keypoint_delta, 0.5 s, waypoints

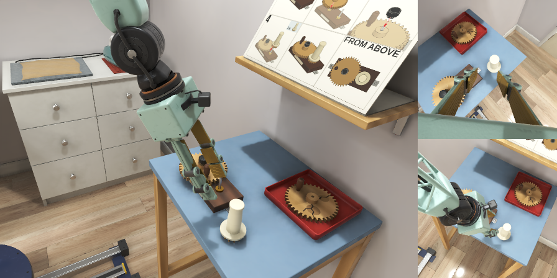R 37 450 532, 46 89 -3, -33 13 -94, 63. Camera 594, 3 53 85, 100 -6 0

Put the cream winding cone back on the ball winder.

R494506474501501501534478483
